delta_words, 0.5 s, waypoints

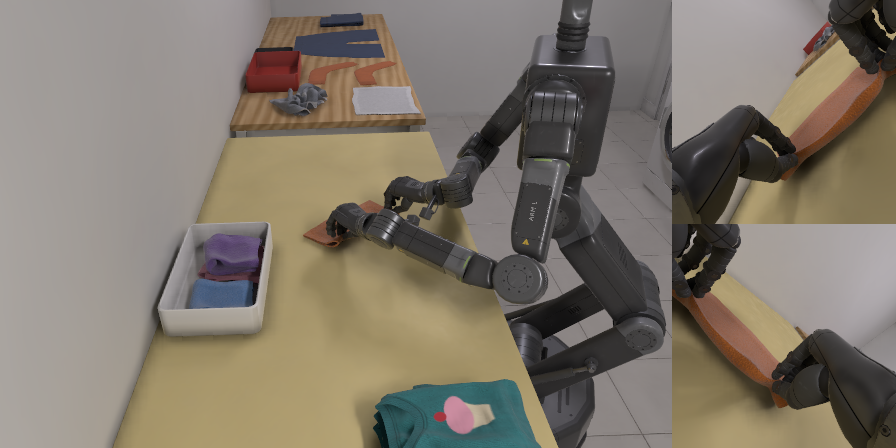R 124 779 1315, -36 84 40, -73 -52 45, 0, tips 15 36 124, 22 50 125, 3 48 127, -13 47 121, -28 49 109. L -3 778 1200, -36 85 39, 37 52 -77, 0, tips 19 -38 125, 22 -53 126, 8 -50 126, -13 -47 122, -28 -49 109. Base. Camera 823, -1 53 85, 100 3 0

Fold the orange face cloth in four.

R down 2 near 1 tipnear 1t506537480i495478489m502488493r500500500l500500500 L down 1 near 2 tipaway 0t501463480i496526487m497511494r500500500l500499500 B500500500
